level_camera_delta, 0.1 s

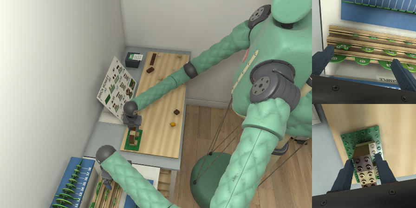R -155 1255 847, 0 100 0, 99 0 -13, 42. L -212 1084 457, 0 100 0, -23 0 -97, 110. Base. Camera 2112, -1 77 64, 100 1 0

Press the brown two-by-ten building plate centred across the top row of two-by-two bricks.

R501468513500500500490 L500500500500500500500 B500500500
